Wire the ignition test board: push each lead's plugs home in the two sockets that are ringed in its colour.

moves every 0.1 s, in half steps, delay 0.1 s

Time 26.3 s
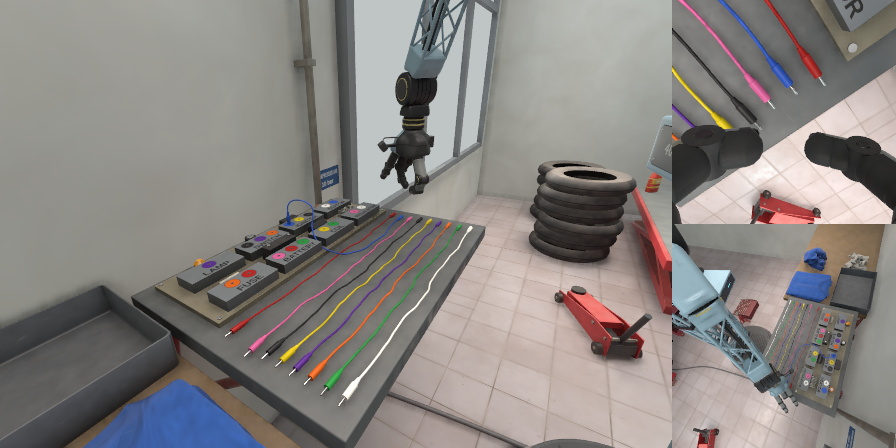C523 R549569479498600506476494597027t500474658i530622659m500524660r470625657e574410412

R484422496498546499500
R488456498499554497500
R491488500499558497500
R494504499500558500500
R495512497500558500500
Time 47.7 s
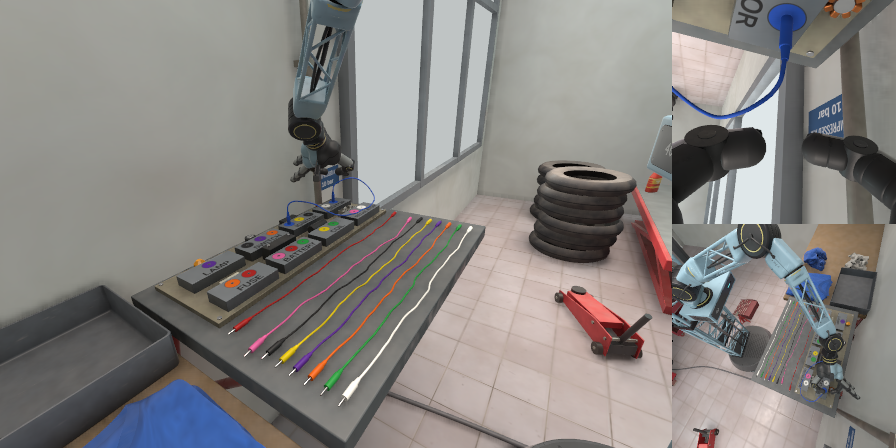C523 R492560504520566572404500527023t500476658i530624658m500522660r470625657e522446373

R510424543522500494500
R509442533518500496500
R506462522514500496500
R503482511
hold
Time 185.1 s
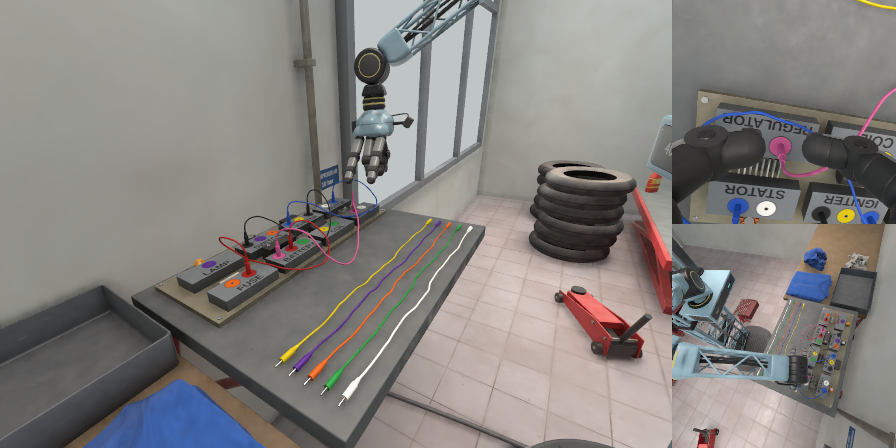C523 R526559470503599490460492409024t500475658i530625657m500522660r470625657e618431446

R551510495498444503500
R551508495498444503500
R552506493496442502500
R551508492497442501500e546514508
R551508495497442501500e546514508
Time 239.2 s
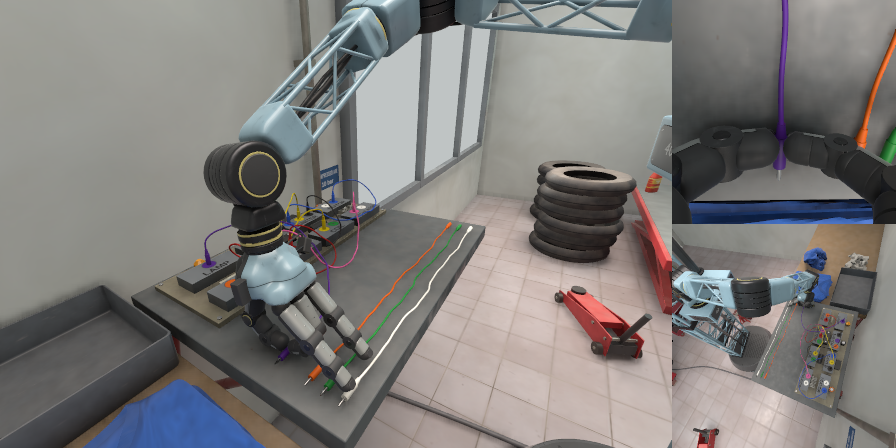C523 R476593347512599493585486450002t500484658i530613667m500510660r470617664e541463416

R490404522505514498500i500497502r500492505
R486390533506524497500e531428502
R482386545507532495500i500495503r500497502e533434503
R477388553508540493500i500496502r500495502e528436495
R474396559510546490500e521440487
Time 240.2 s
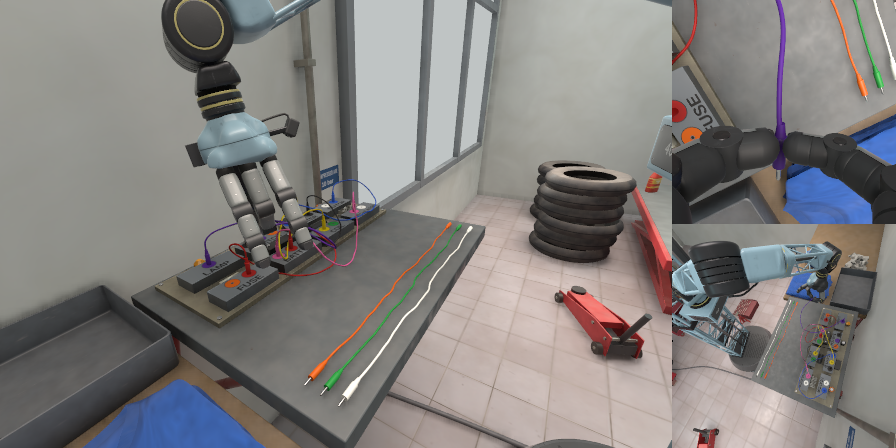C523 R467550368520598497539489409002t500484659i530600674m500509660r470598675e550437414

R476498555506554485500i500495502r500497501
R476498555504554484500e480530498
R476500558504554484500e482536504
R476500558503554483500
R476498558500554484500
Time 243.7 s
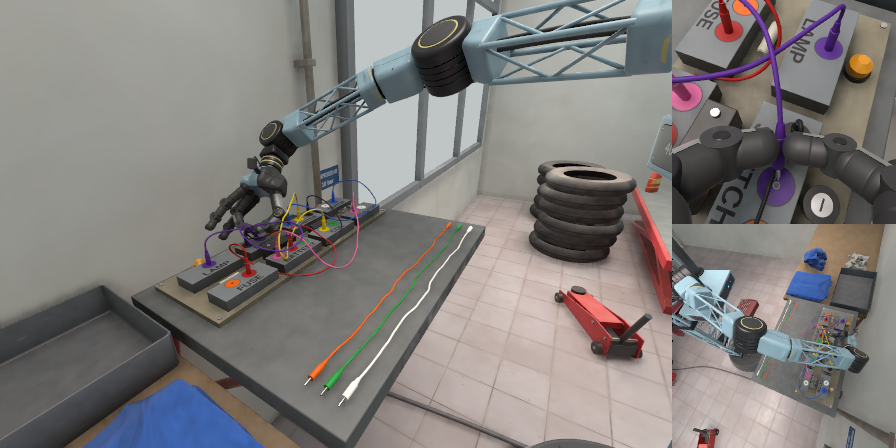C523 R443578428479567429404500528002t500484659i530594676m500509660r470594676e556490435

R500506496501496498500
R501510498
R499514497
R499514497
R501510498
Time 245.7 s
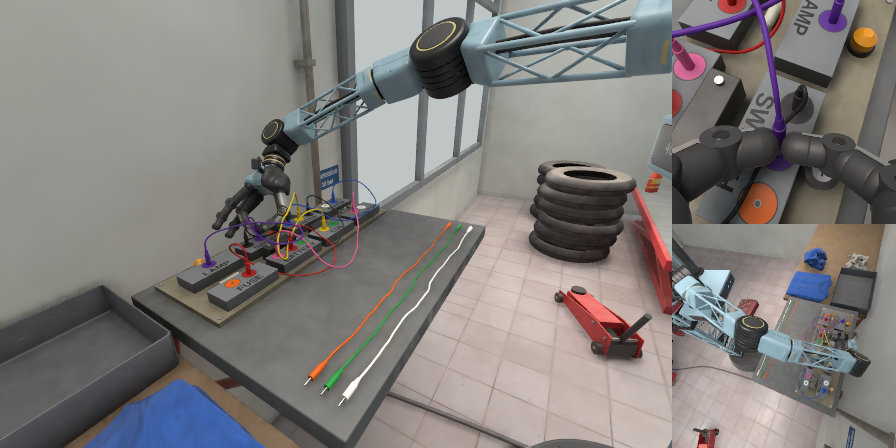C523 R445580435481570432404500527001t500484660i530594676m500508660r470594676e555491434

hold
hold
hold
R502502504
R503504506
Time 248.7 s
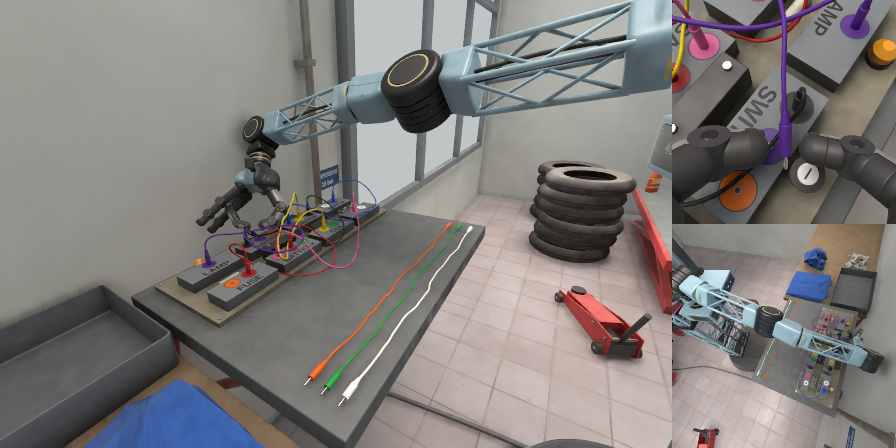C523 R443579435497574433400500504020t500477658i530624657m500520660r470624657e537508414

R504498498500498500500
hold
hold
hold
hold
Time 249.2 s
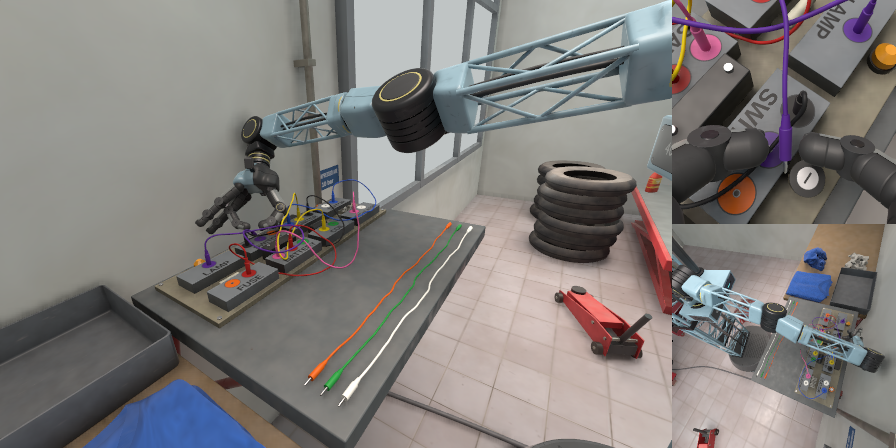C523 R443579434498574432400500503020t500477658i530624657m500520660r470625657e533513408

hold
R498500499501498498500e511482518
R501498498e516474529
Re512480523
hold
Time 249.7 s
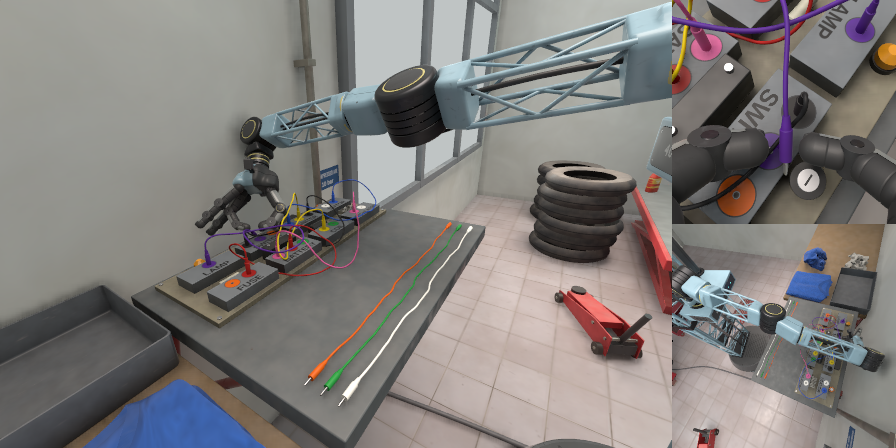C523 R443579434499574433400501502020t500477658i530624657m500520660r470625657e535511411

hold
hold
hold
hold
hold
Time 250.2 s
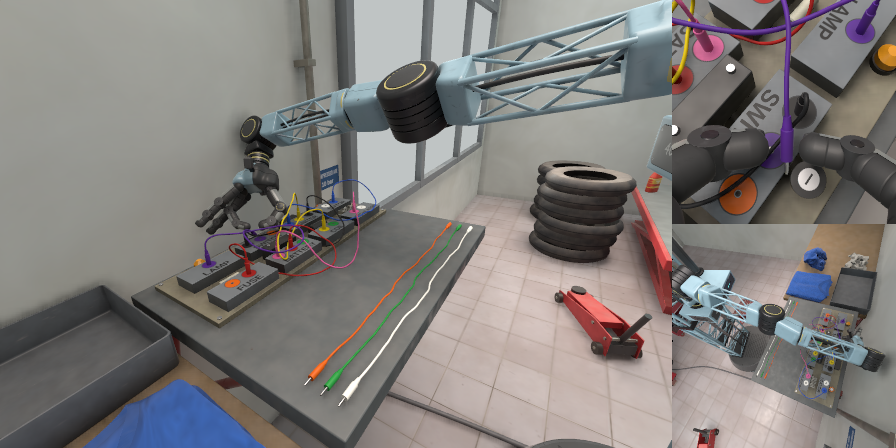C523 R443579434499574433400500502020t500477658i530624657m500520660r470625657e535510412

R497502501502502501500e522472531
R497502498503506502500e543446566
R501500498503508502500
R501498498502510501500
R498498496502510501500
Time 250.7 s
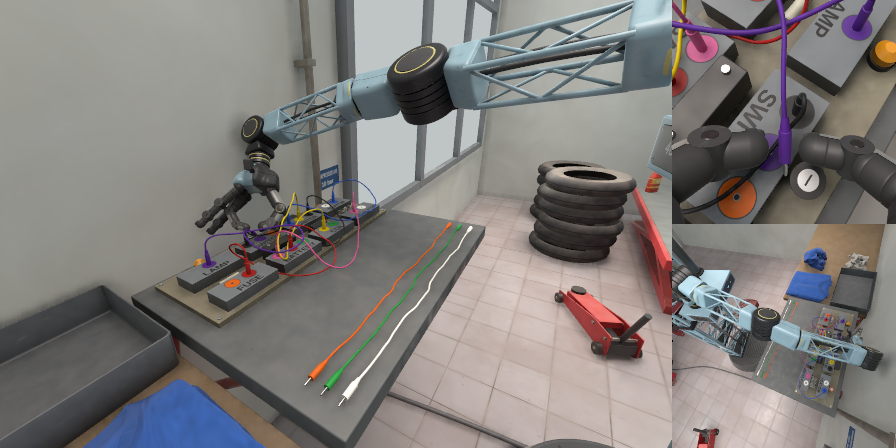C523 R443579433496575434400500506019t500477658i530624657m500520660r470625657e541502420

R498502496503510502500
R500504496
R499508493502504501500
hold
hold
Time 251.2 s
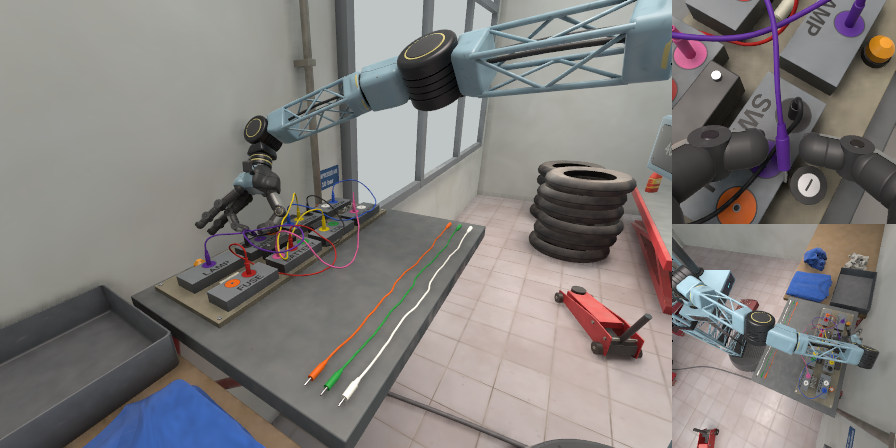C523 R442581432492576436401500512019t500477658i530624657m500520660r470625657e547496427

hold
hold
Rt500501500m500498500
Rt500504500m500495500
hold
Rt500504500m500495500
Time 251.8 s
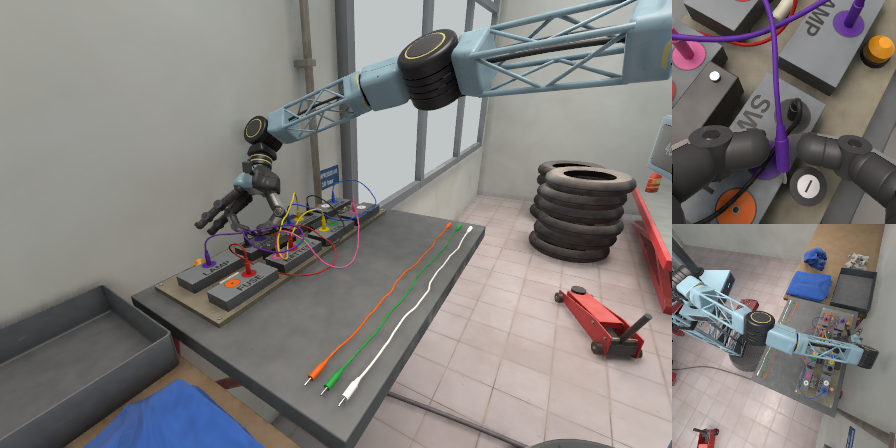C523 R442581432492576436401499512015t500479658i530624657m500518660r470625657e547496427

Rt500504500m500495500
Rm500495500
Rt500504500m500495500
Rt500504500m500495500
Rt500504500m500495500
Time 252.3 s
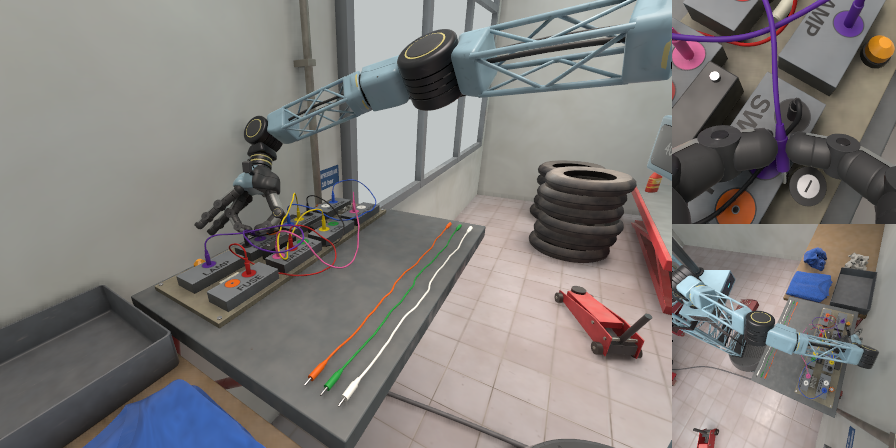C523 R442581432492576436401499512004t500484658i530624657m500511660r470625657e547496427

Rt500500499m500499499
Rt500501498i500498502m500496497r500497502
Rt500503497i500493506m500494495r500493506
Rt500504497m500493496r500493506
Rt500505497i500492506m500492496r500492506
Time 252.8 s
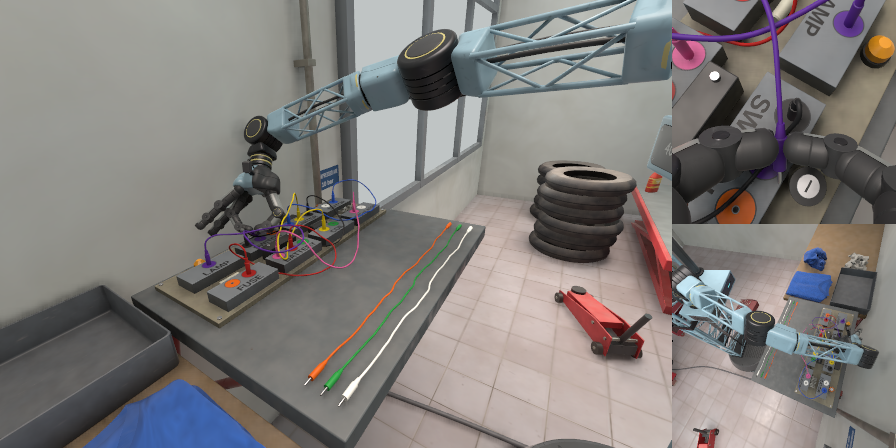C523 R442581432492576436401499512002t500484658i530621660m500510660r470621660e547496427

Ri500492506r500492506
Ri500492506r500492506
Ri500492505r500492505
Ri500492505r500492505
Ri500492505r500492505
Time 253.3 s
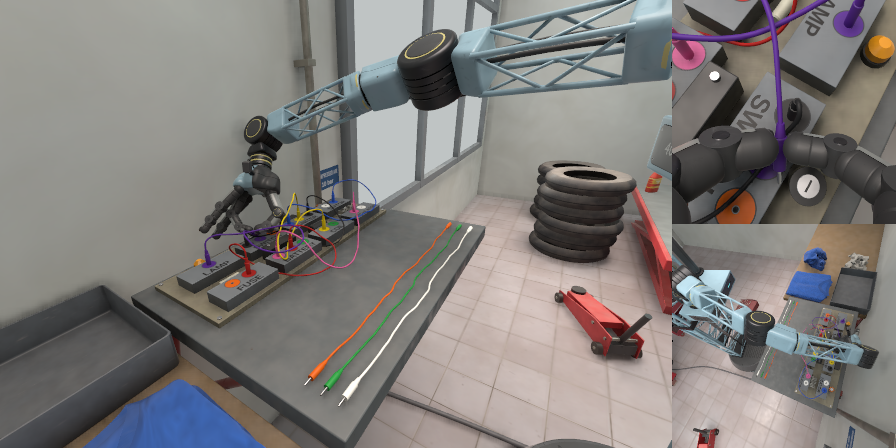C523 R442581432492576436401499512002t500484658i530609669m500510660r470609669e547496427

Ri500492505r500492505
Ri500492505m500493496r500492504
Ri500494503r500493504
hold
Rt500507496i500499500m500491495
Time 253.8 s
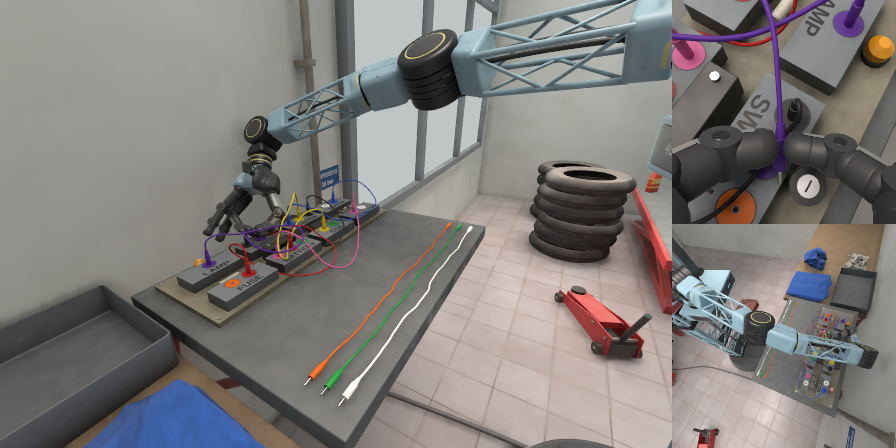C523 R442581432492576436401499512002t500484658i530598675m500510660r470598675e547496427

R500496500497502501500t500510494m500485491r500500499
R500492500496504500500t500512493i500499500m500482489r500500499
R499492502496506500500i500498501r500499500
R499494502495508502500t500513493
R499496502493508501500t500513492i500498501r500498501
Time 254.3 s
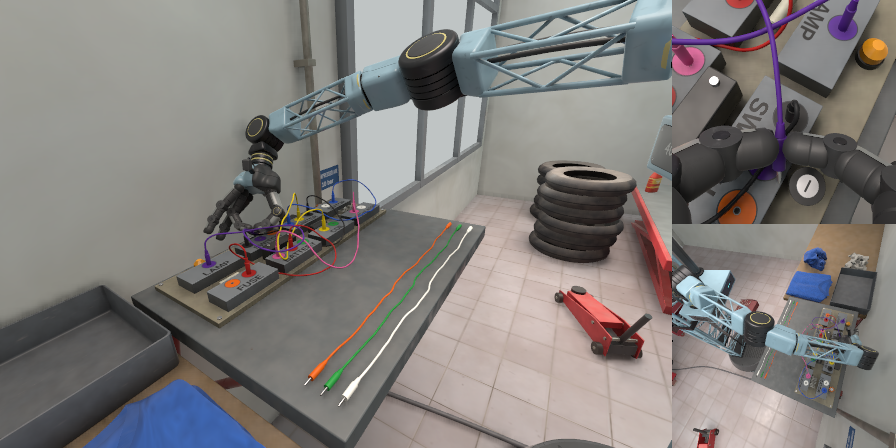C523 R442579432490575434401500515002t500484658i530597675m500509660r470596675e548496428

R501498503493508501500
R500498500493508501500
R500498500494508503500
R499496502494508503500
R499498502492508502500
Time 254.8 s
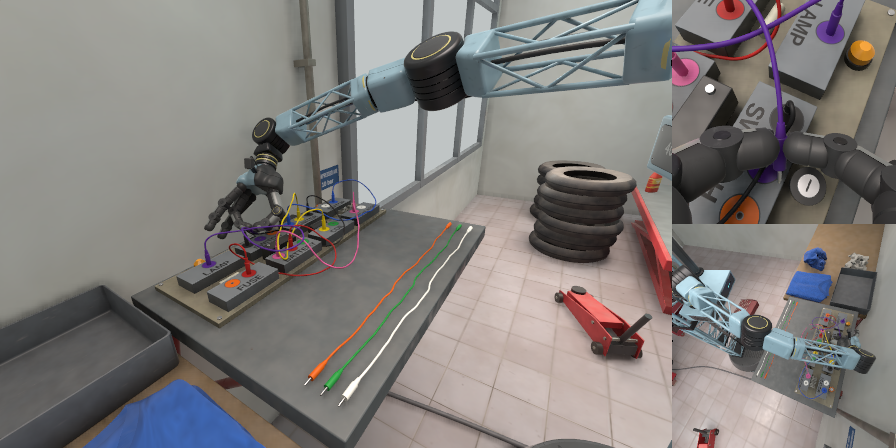C523 R442579432484570431402499522002t500485659i530595676m500510660r470595676e551497431

R499498502493506501500
R500498500495506502500
hold
R500500500497502501500
R500500500
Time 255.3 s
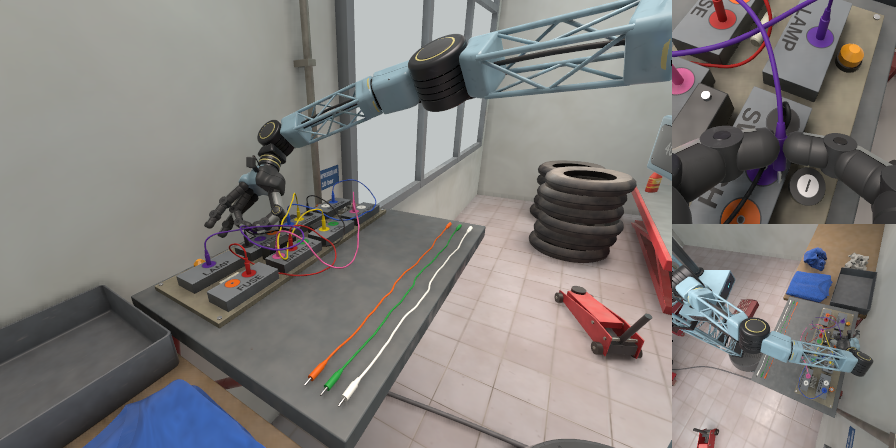C523 R441578433480567429404499526002t500485659i530595676m500510660r470595676e554497433

hold
hold
hold
R502504497503500499500
R506506494507500499500
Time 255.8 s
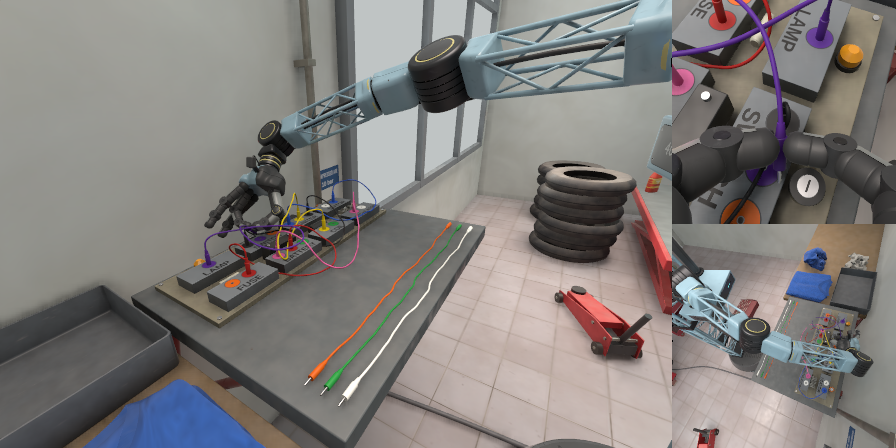C523 R441578433480567428404500527002t500485659i530595676m500510660r470595676e554498433

R507506492508500498500
R508504493508500498500
R511502493
R517500494503500499500
R521500496
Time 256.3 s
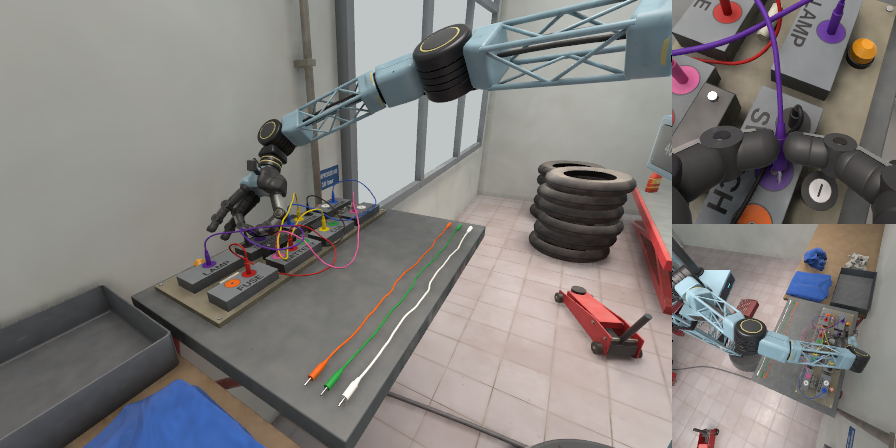C523 R444580431481571432404500526002t500485658i530595676m500510660r470595676e557493435

R519498495
R519498495
R517500494
R505500498
R489498499
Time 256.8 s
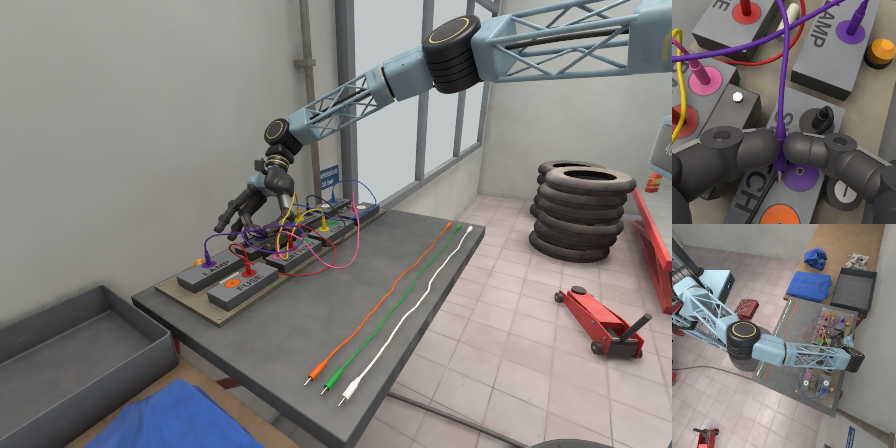C523 R448580429481571432404500527002t500485658i530595676m500510660r470595676e562489439

R480496498i500499500m500480488
R479496497
R482496495
R486496488
hold
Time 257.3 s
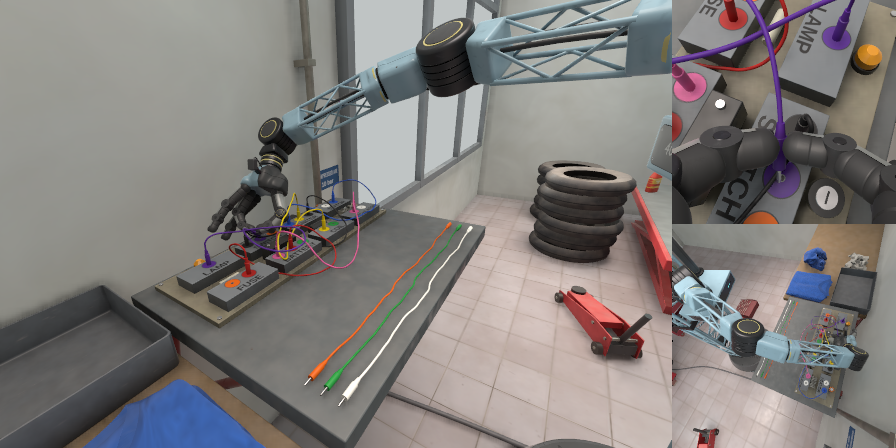C523 R444579429481571432404500526002t500484659i530594676m500509661r470595676e559490437

hold
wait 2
R499498497
hold
R499500497
R504504498
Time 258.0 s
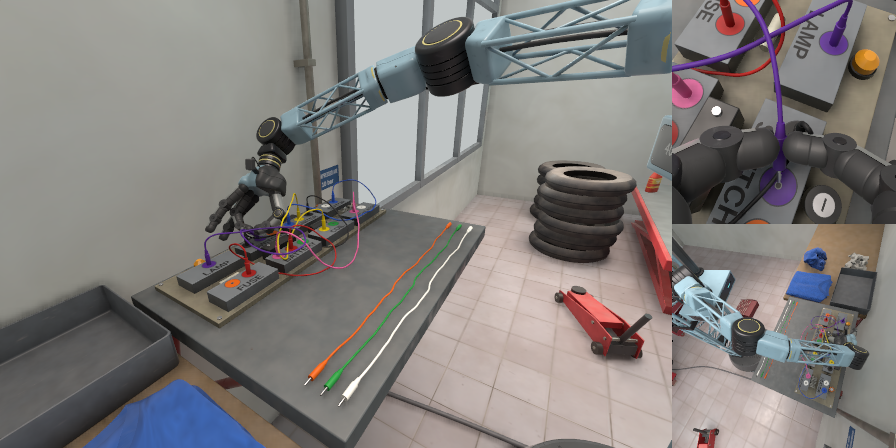C523 R443579428481571432404500527002t500484659i530594676m500509661r470595676e558490436

R509508496
R517506494
R518502492e523492516
R509498496e513500510
R496498502
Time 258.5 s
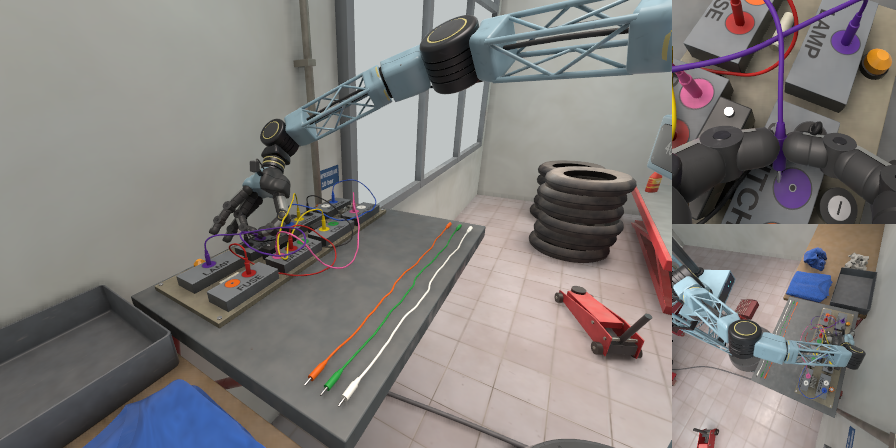C523 R446580427481571432404500527002t500484659i530594676m500509661r470595676e561489438

R484496505
R481494505
R487496502
hold
hold
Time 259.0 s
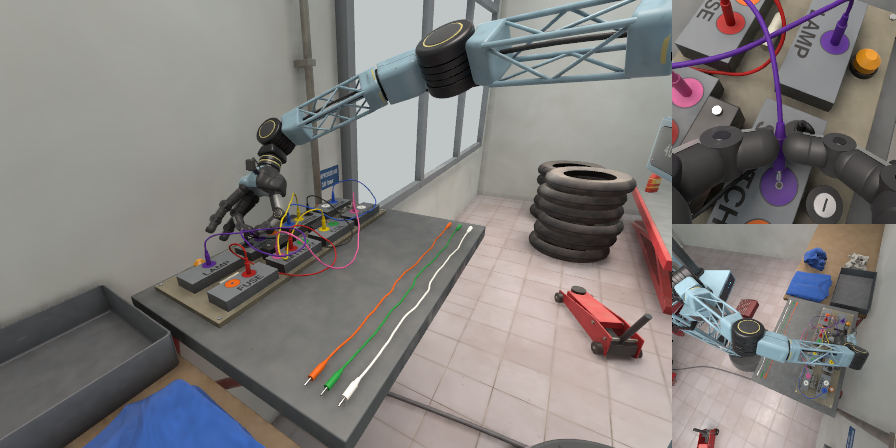C523 R443579428481571432404500527002t500484659i530594676m500509661r470595676e558491437

hold
R499508502
R501514503
R501512503
R500506504
R501504503
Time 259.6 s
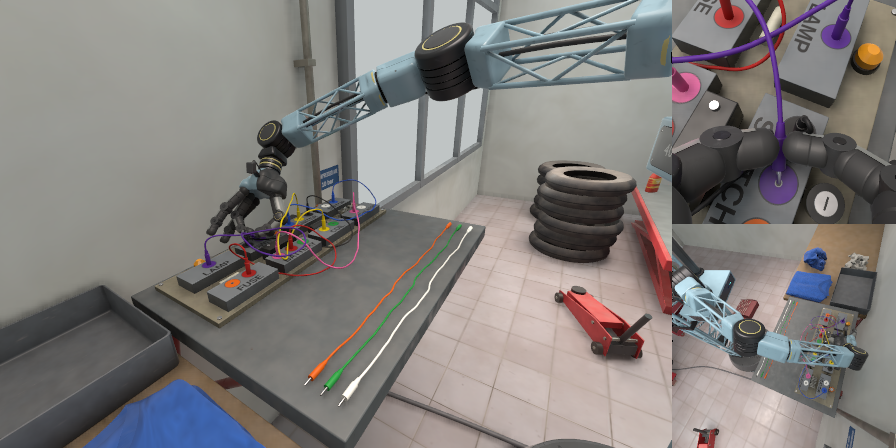C523 R443581428481571432404500527002t500484659i530594676m500509661r470595676e558492436

R501504503
R502502505
R502500508
R503498511
R505496516
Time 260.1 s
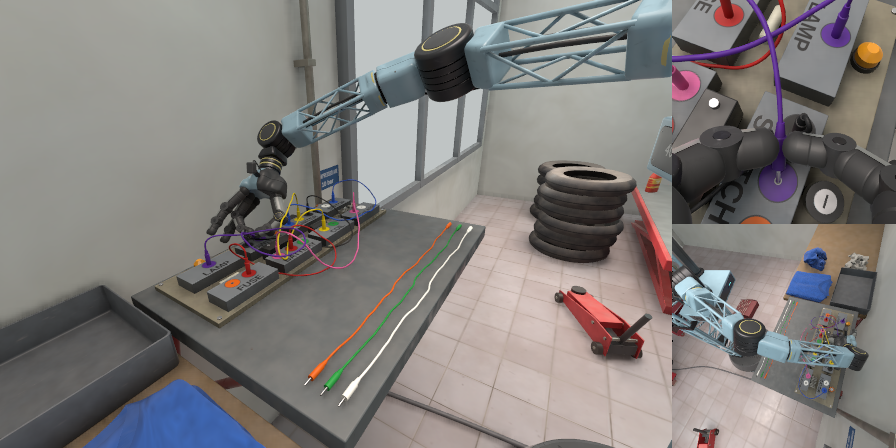C523 R443581429481571432404500526002t500484659i530594676m500509661r470595676e558493436

R505496519
R506496522
R507496525
R507498525
R507500520500500500500
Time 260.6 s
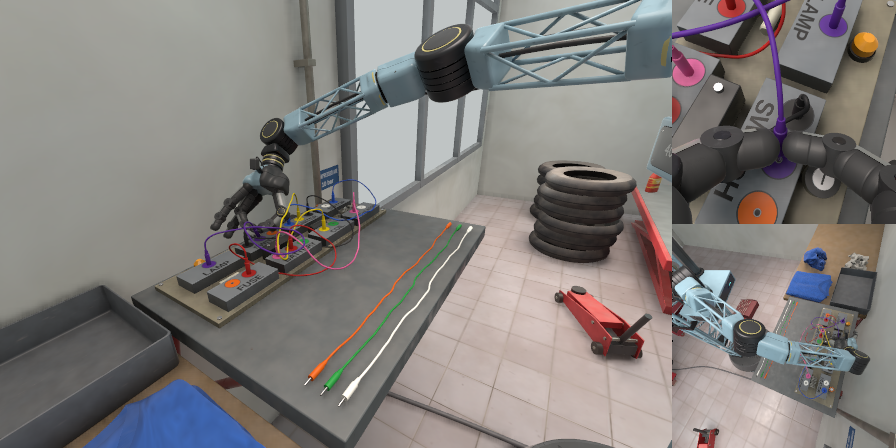C523 R445579433481571432404500527001t500485658i530594676m500509661r470595676e558493436

R505504516
R503500511t500511495
hold
hold
Rm500484490
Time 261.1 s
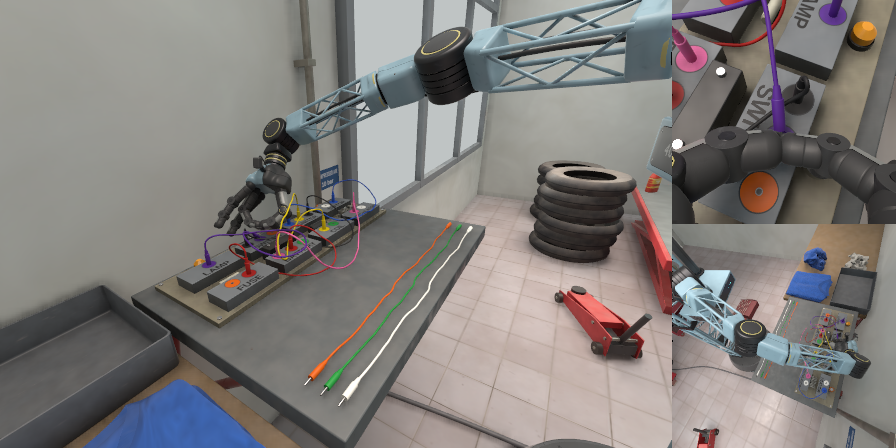C523 R446580436481571432404500527000t500488657i530594676m500505659r470595676e558494436

hold
Rt500510494
Rt500507495i500505498m500489492r500504498
R500498500t500498498i500517491m500501497r500517491
Rt500490501i500520489m500513501r500521487
Rt500488502i500521487m500516502r500522486
Rt500490502i500517487r500517487
Rt500495501m500507501r500511492
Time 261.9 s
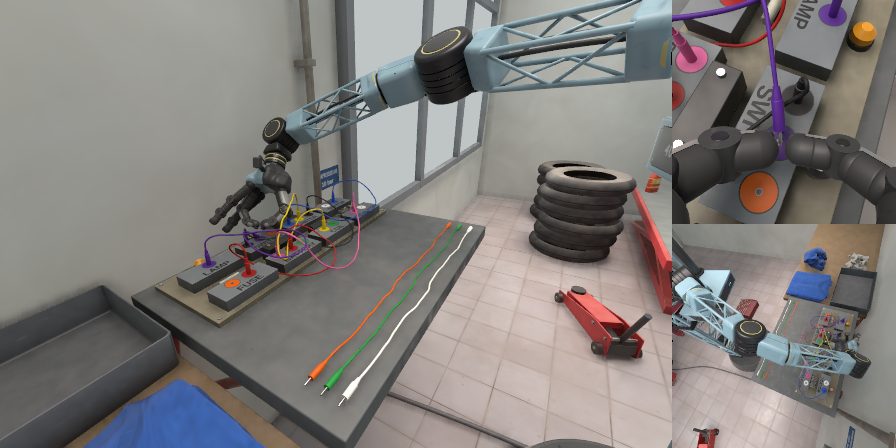C523 R445579436481571432404500527009t500482657i530614666m500514659r470614665e558494436

Rt500499500m500501500
Ri500503497
R499498493t500501500i500503497
R499498486500498500500i500503497m500499500
R497498480503496499500i500503497m500499500
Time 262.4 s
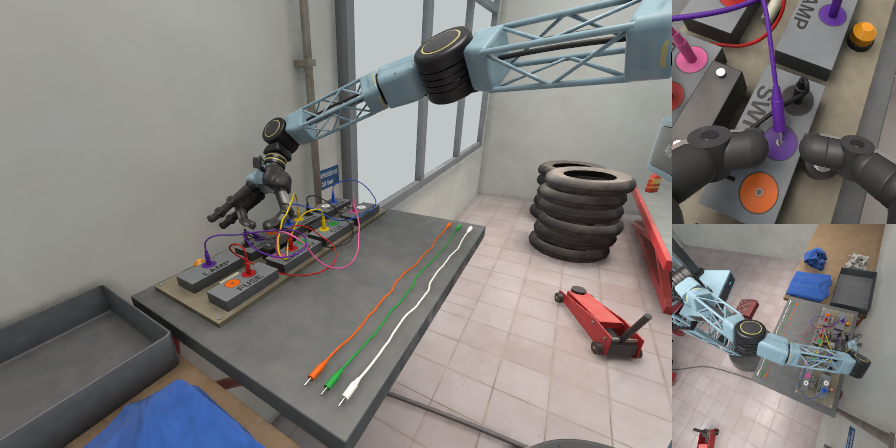C523 R445579436481571432404500527020t500477658i530619662m500520660r470625657e558494436

R498498478503496499500t500501500i500503497
R498496478503496499500i500503497m500499500
R500496479t500501500m500499500
R497500480501498498500i500505496
R497506485
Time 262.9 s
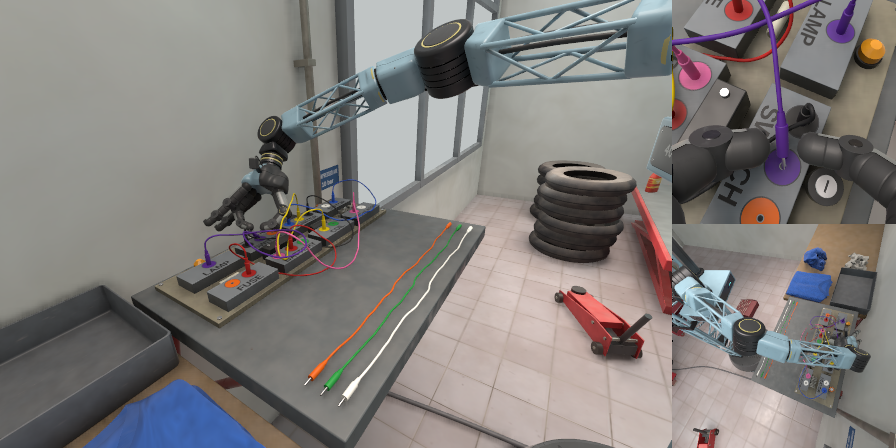C523 R445579431483572433403500524017t500478658i530616665m500519660r470625657e558491436

R497506489
Ri500505496
Ri500505496
hold
R500502500m500499500
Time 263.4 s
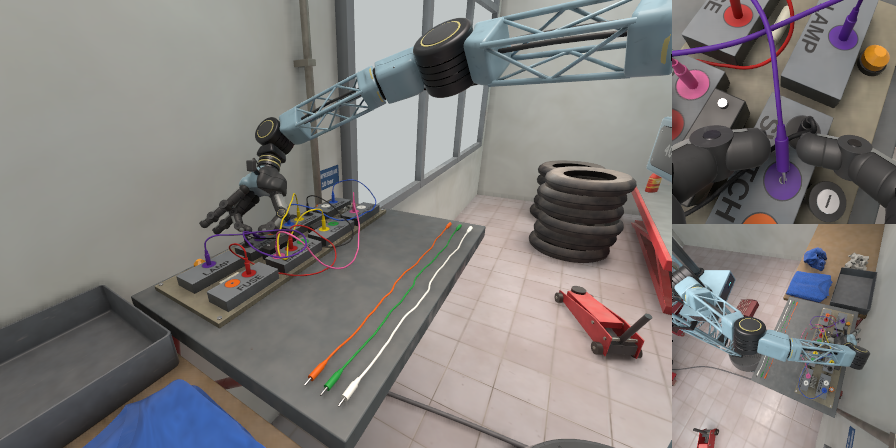C523 R444579429484573433403500523017t500479658i530622660m500519660r470625657e557491436

Rt500504500m500496500
Rt500505500m500495500
Rm500495500
Rt500504500m500495500
Rt500503500m500495500
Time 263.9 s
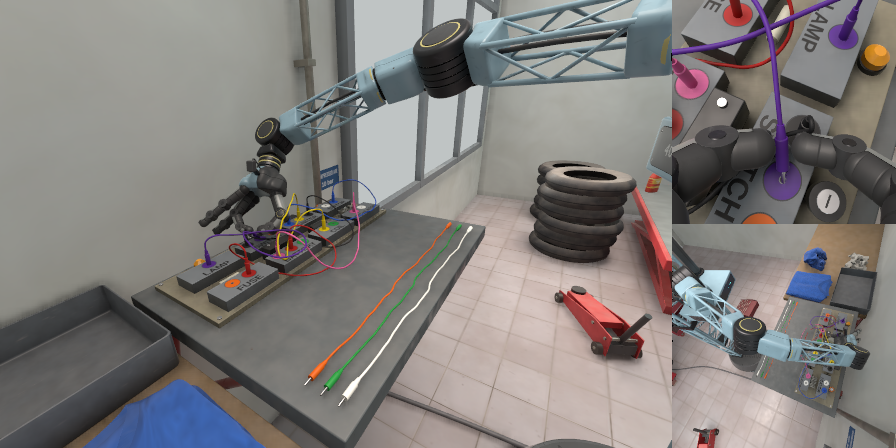C523 R444580429484573433403500523009t500483658i530625657m500515660r470625657e557491435

Rt500504500m500495500
Rt500504500m500495500
Rt500500499m500499500
Rt500502498i500498502m500495497r500499501
Rt500504497i500494505m500492495r500495504
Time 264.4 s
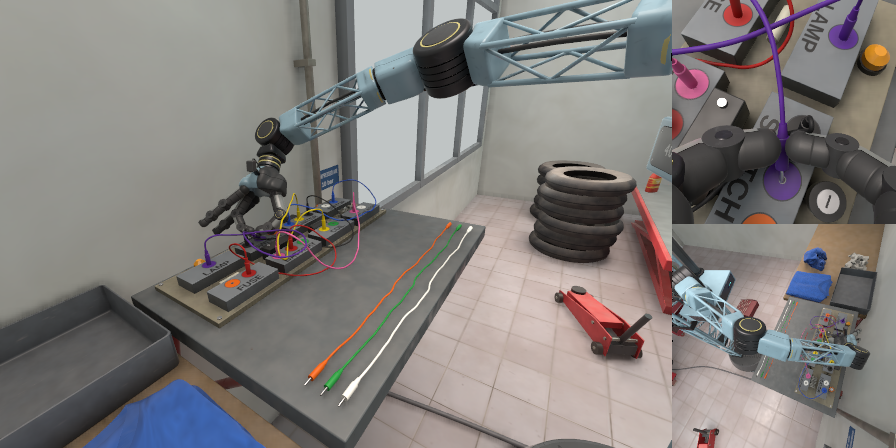C523 R444580429484573433403500523002t500486659i530625657m500511661r470625657e557491435

Rt500505497i500493506m500490494r500492507
Ri500493506m500490495r500492506
Ri500492506r500492506
Ri500492506r500492506
Ri500492506r500492505
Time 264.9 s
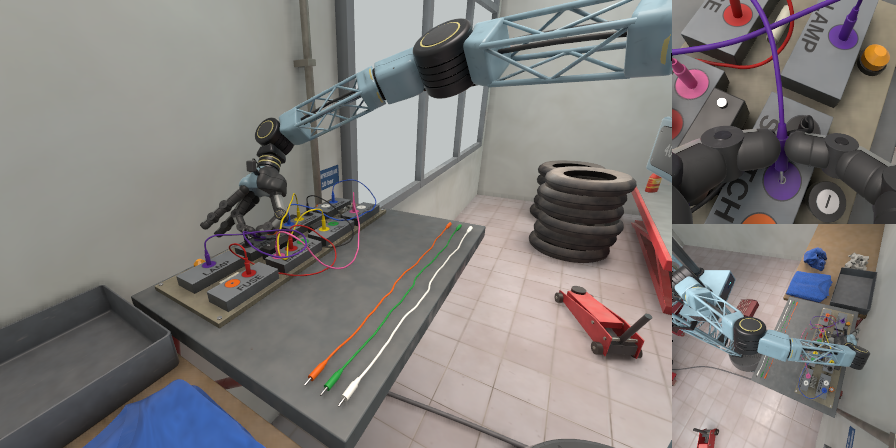C523 R444580429484573433403500523002t500485658i530617664m500511661r470616664e557491435

Ri500492505r500492505
Rt500506497i500493504m500490494r500492505
R500496500497500501500t500509495i500498501m500485491r500492505
R497492501494504503500t500512493i500496502m500480487r500492504
R496492502491506504500i500495503r500495503
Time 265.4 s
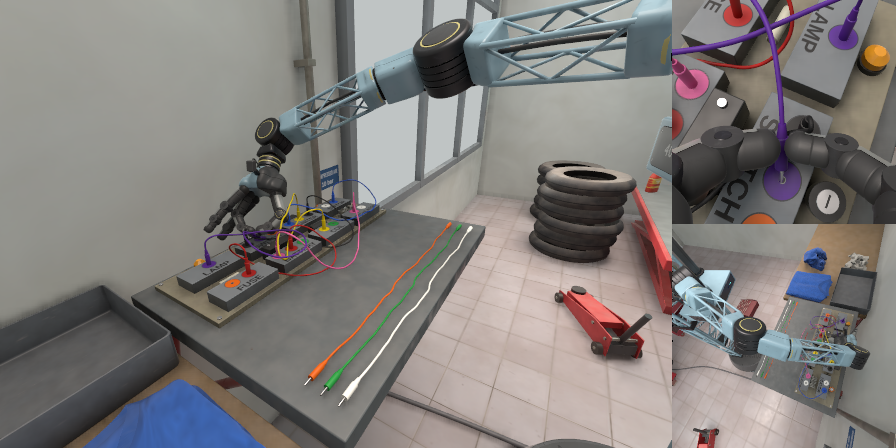C523 R444579429484572433403500523002t500485658i530605671m500511661r470604672e557491435

R496492502489506503500r500496502
R497494501492504502500t500511494i500495502r500496502
Ri500497501m500485491r500497501
Ri500497501r500498501
Ri500496502r500498501
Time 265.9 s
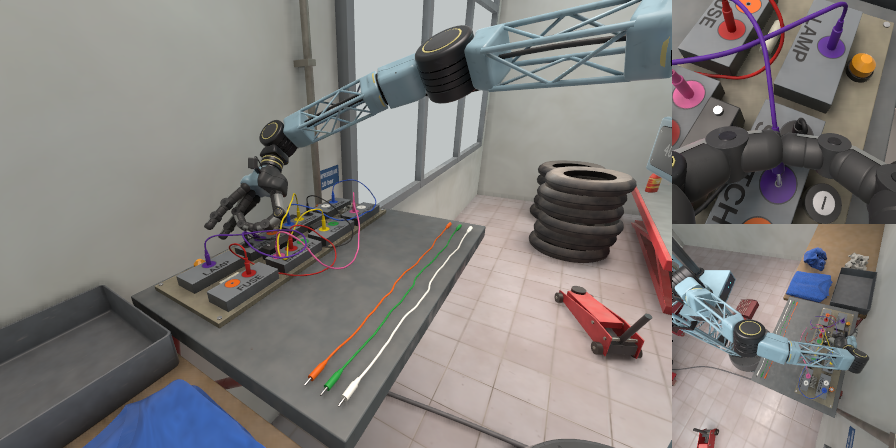C523 R444578429480567429404500527000t500489657i530599674m500506658r470597676e558493437

Rm500484490
hold
Rt500508495i500495502m500486492r500497501
Rt500505496i500501499m500491494r500502499
Rt500497499i500516491m500502498r500516491
Rt500490501i500524486m500513501r500523487
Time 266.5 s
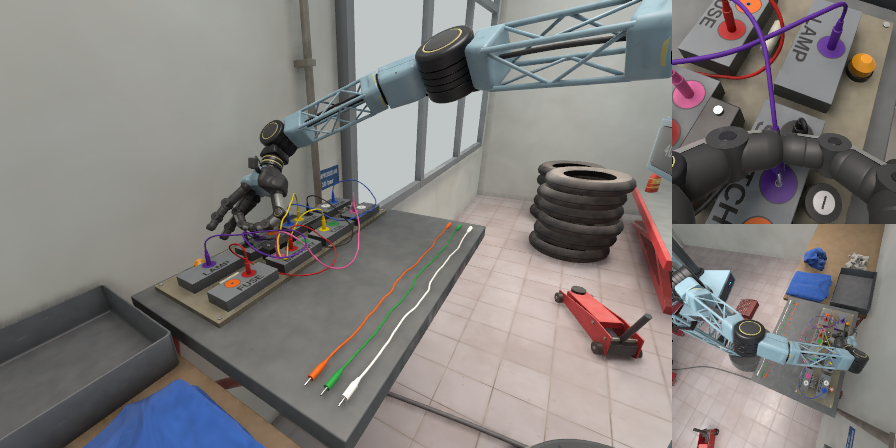C523 R444578429480567429404500527000t500488657i530594676m500506658r470595676e558494437

Rt500489501i500520488m500515502r500518489
Ri500516489r500515489
Rt500496501i500511491m500506502r500510492
Rm500501500r500509493
hold
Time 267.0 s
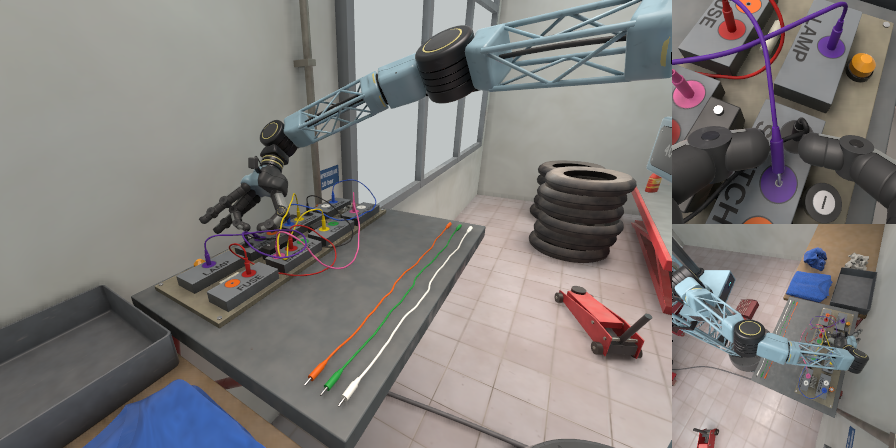C523 R444578429480567429404500527019t500478658i530622659m500520660r470622660e558494437

Rm500499500
R500500500t500501500
Rr500502498
R501502498503498499500
R501504498505498498500t500501500
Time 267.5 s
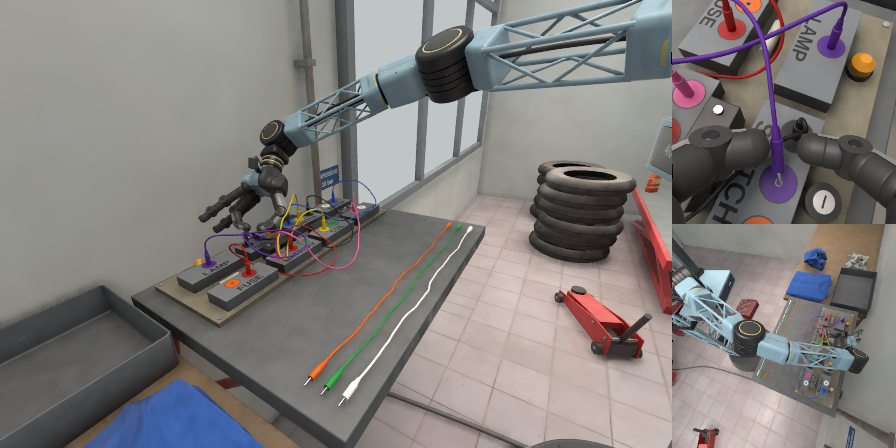C523 R444578429480567429404500527017t500478658i530625657m500519660r470623659e558494437

R501504498505498498500r500503497
R501504498505498498500
R501504498505498498500
R502504497505498498500m500499500
R502504497505498498500
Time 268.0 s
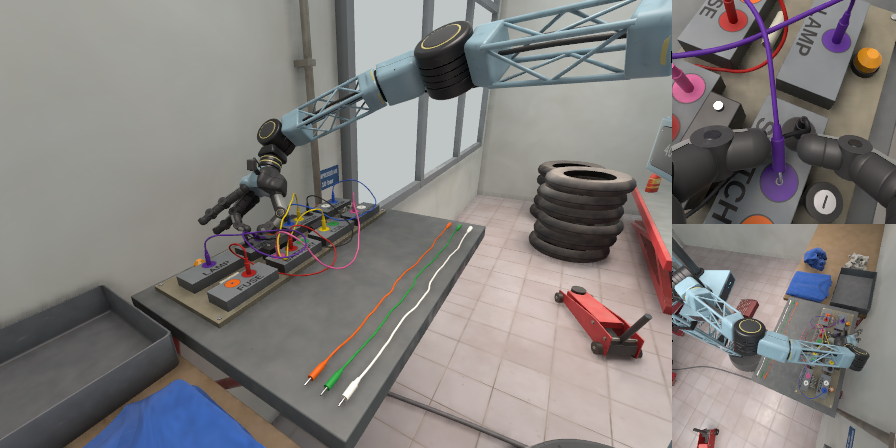C523 R444579429482571432403500525017t500479658i530625657m500519660r470622659e558492436

R501504498505498498500
R501504498505498498500
R501506498505500498500m500500501
R501504498505500498500
R501502498
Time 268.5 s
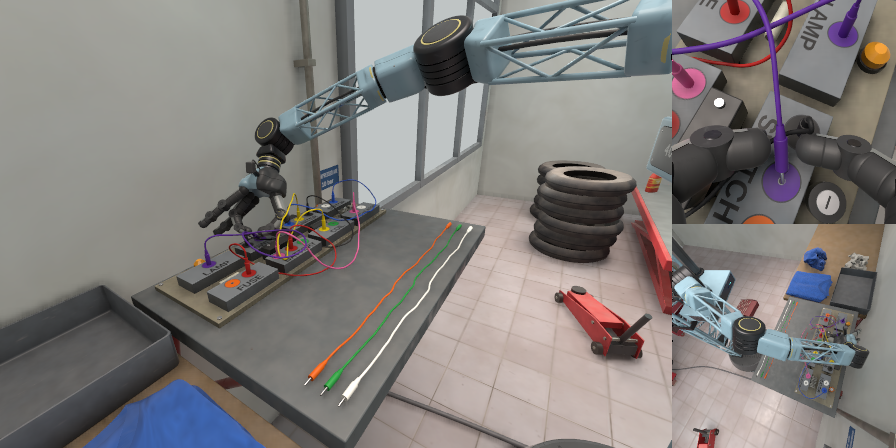C523 R444581428484574435403500524016t500479658i530625657m500518660r470622659e557490436

R501500498503498499500
hold
hold
Rt500502500m500497500r500502498
Rt500505500m500494500
hold
